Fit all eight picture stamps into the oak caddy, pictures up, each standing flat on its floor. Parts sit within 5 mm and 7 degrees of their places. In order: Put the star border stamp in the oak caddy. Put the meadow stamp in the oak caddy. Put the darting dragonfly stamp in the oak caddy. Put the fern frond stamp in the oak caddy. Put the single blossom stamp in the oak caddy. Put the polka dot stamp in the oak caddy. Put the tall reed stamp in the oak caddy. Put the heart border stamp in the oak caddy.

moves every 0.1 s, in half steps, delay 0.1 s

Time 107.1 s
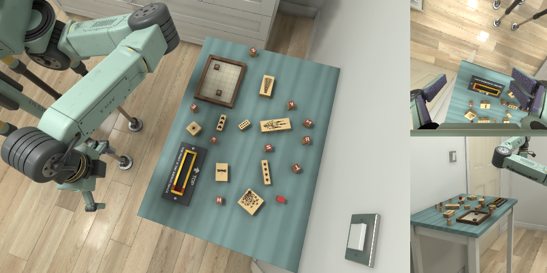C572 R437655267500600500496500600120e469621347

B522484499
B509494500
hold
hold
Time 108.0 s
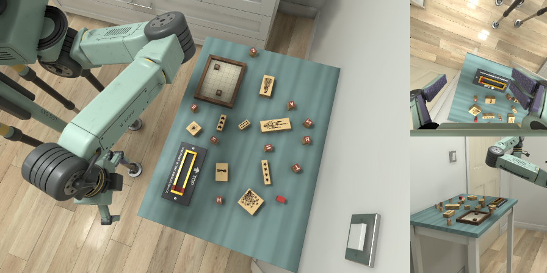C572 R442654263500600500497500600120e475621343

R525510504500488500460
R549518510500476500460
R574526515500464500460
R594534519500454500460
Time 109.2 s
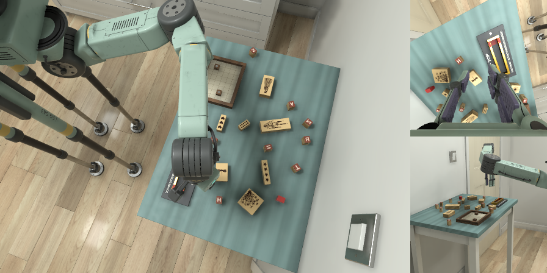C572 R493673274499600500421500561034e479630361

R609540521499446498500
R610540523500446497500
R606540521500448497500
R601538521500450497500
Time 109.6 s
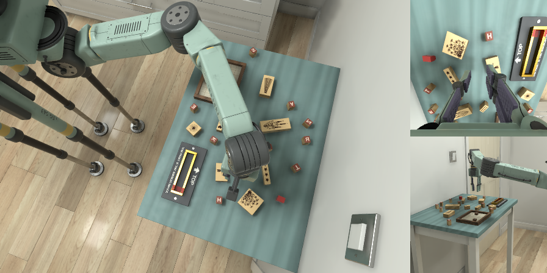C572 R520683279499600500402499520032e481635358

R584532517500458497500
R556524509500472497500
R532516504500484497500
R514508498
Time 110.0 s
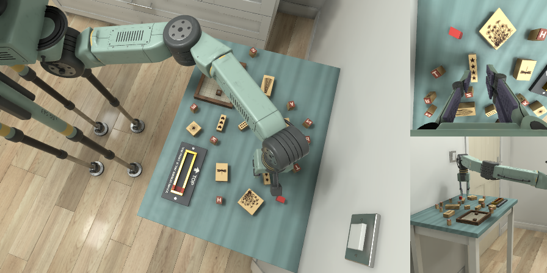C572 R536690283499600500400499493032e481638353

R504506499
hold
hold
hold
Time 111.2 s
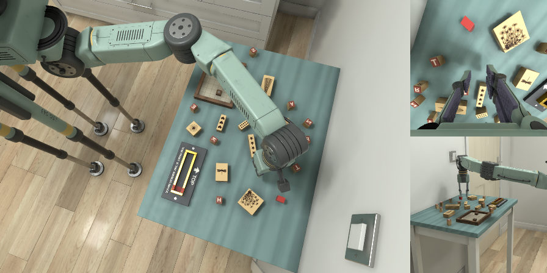C572 R535691285500600500406500466032e481638357

R476496527498420501500
R476498527498420501500e497496540
R476498527500420500500e496496538
R476498527501422502500
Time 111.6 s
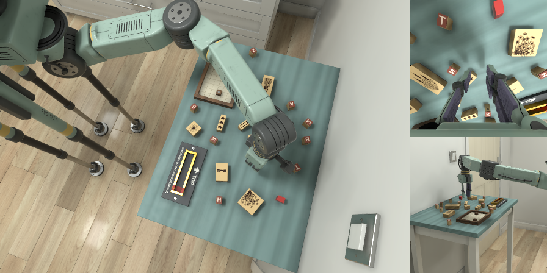C572 R529690291501600500446500416031e480636369

R477498523500428503500
R480500520498438501500
R486500515500458500500
R492502509501476502500
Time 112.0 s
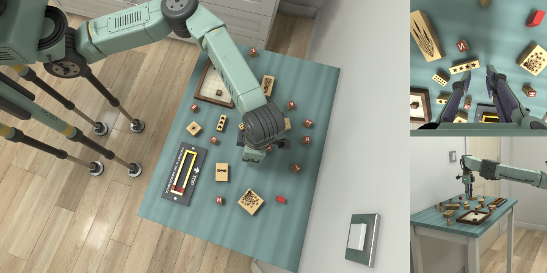C572 R525690296500600499490499401032e479634374

R497504503501488502500
R500506500
hold
hold
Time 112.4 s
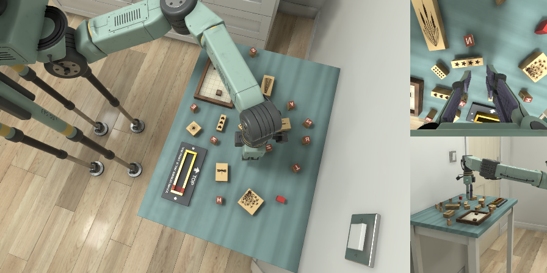C572 R524691297500600500501500400032e479634375

hold
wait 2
R501500502500508500500
R503500503500518500500
R502500506500534500500
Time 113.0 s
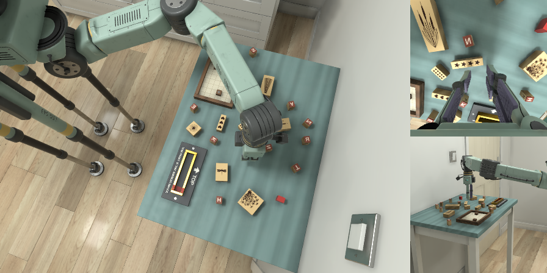C572 R524691297500600500495500400032e479634375

R505498509500550500500
R506498510500566500500
R508498512500574500500
R508498512500578500500
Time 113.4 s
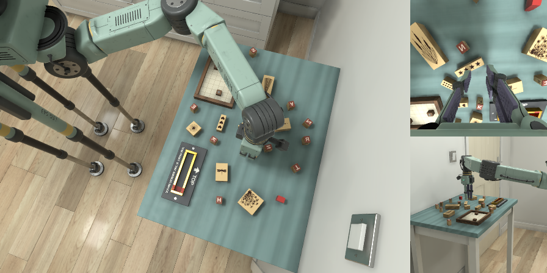C572 R525691299500600500451500413031e479635377

R509498513500578500500
R509498513500578500500
R508498512500576500500
R506498510500570500500
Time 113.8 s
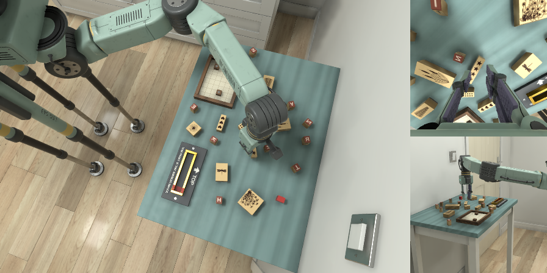C572 R527690302500600500415500448031e479636378

R508500509500560500500
R505502506500542500500
R503504503500526500500
R501504502
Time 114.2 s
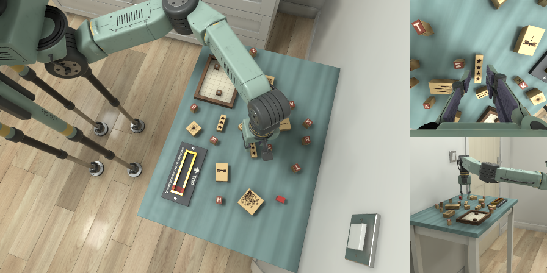C572 R528690303500600500401500486032e479638379

R501504502
R500504500500500500500
hold
hold
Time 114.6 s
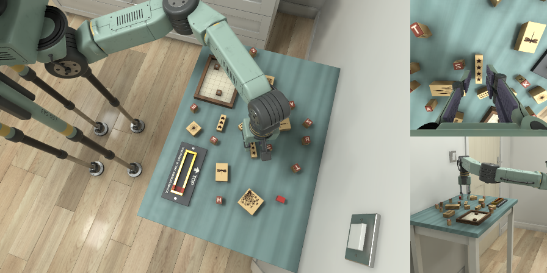C572 R528691304500600500401500487032e479638379

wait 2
R500508500
R500518500
R500528500
R499530498
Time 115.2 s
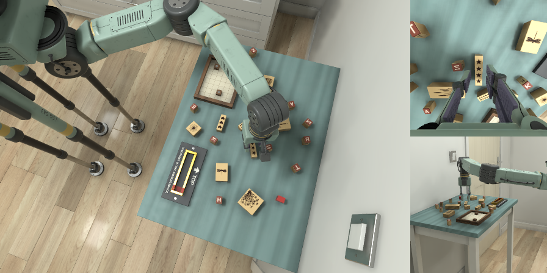C572 R528695304500600500401500487032e479640379

R499524498
R500516500500500500478
hold
hold
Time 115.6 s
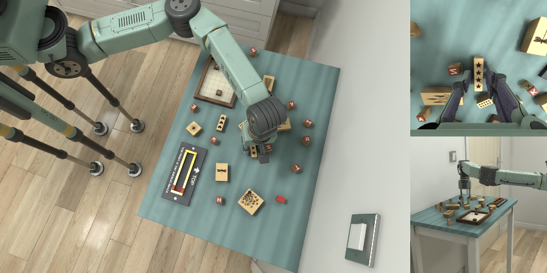C572 R528698303500600500401500487030e479641379

hold
hold
hold
R500498500
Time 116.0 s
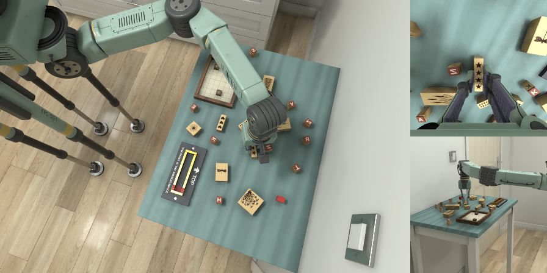C572 R528698303500600500401500487017e479642379

R500486500
R498472501
R494458508500494500500
R486450518500486500500
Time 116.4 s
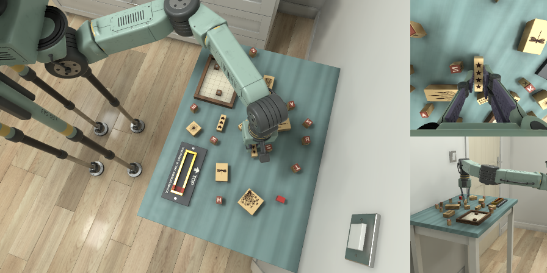C572 R528693304500600500401500485017e479639380

R469454538500474500500
R457466557500460500500
R444476573498448501500
R438486581500442503500e457490591
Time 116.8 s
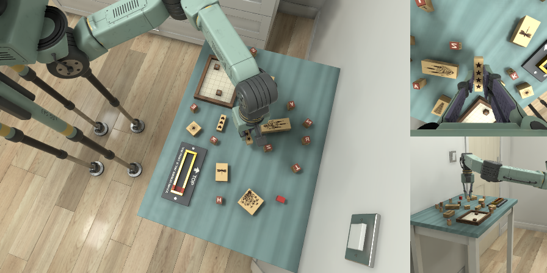C572 R521685313501600500407501464017e475634388

R435494584500440503500
R434500585501438502500
R432500586500436503500
R434500582500438503500
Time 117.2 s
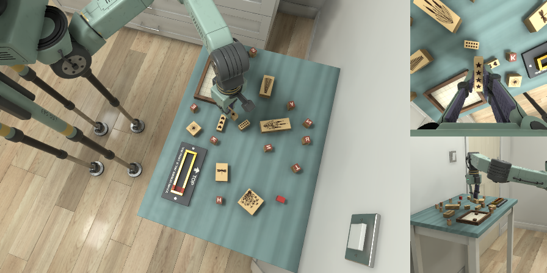C572 R505684333501600499436500423017e461631413

R440504577500444503500
R449508563500452503500
R465512544501466502500
R478516527501480502500
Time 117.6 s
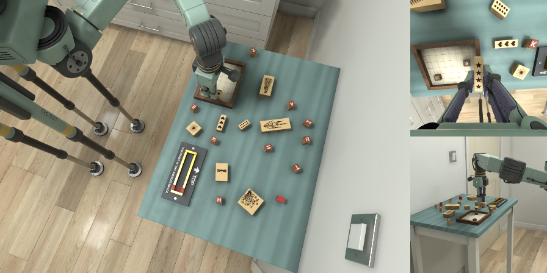C572 R495685346501600499465500406017e450629424

R492522512
R498524504
R500522500
R500516500
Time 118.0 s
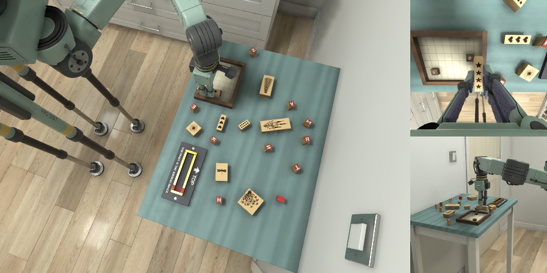C572 R493690349500600500470500405017e447631427

R500510500
R500506500
hold
hold
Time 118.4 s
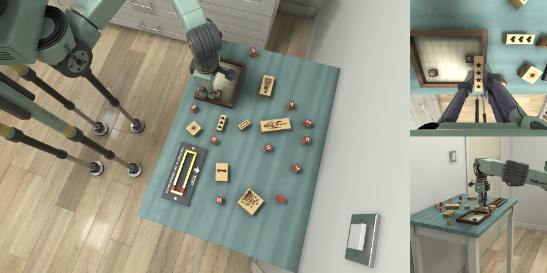C572 R493692349500600500470500405017e447632427

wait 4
R504500502
R504502502
R501504502
R500506500
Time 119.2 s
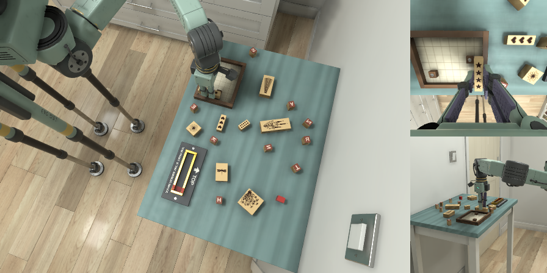C572 R494692349500600500470500405017e447632427

R498508501
R498510501
R498510501
R497510500
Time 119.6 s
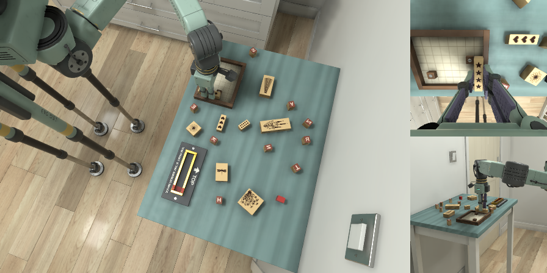C572 R493694349500600500470500405017e447633427

R497510500
R499510498
R500510500
R500508500
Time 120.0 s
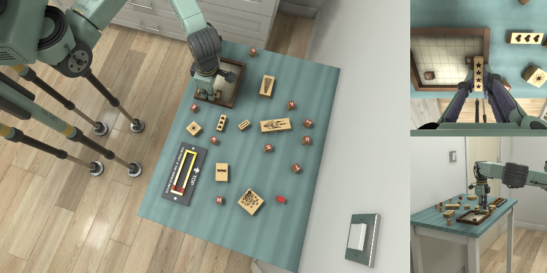C572 R493696349500600500470500405017e447634427

R500500500
hold
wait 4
R500500500500500500510
R499500498500500500506
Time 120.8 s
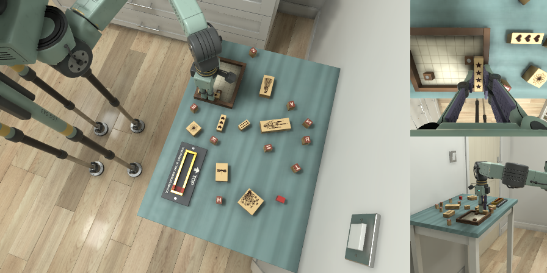C572 R493696349500600500470500405018e447634427

hold
hold
R501498502
R501492502
R500484500
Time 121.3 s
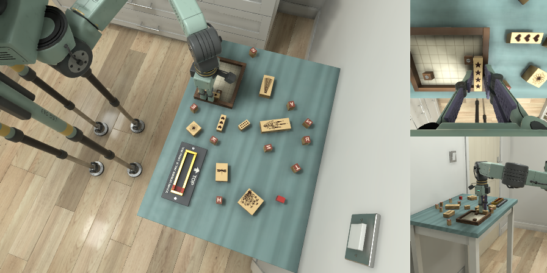C572 R493696349500600500470500405023e447633427

R500474500
R500468497
R504472489
R510482472500504500540
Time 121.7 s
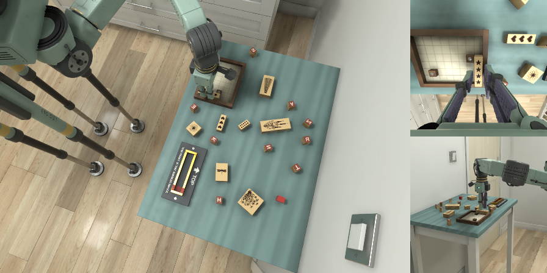C572 R493691349500600500470500405023e447631427

R521492445500508500540
R531498420501510502540
R538500398500514500540
R540500388500516500540
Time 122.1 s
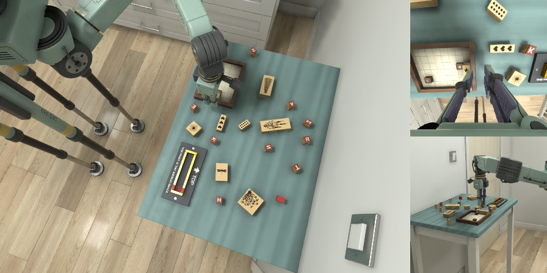C572 R497689338500600500465500406023e456629418

R543500382499516498540
R545500381499516498537
R543500382499514498500
R543500382499514498500
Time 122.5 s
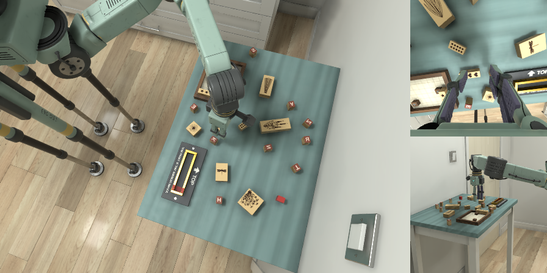C572 R506689313499600500455500411050e471629396

R543502382499516498500
R543502380499516498500
R545500381500516497500
R543500385500516497500
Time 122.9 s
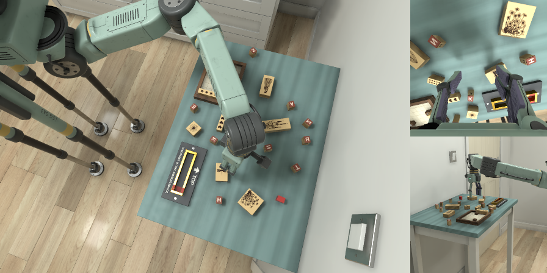C572 R515689287499600500445499416070e479631370

R539504393497514497500
R533508410497512497500
R524510442500508497500
R515512466500504497500
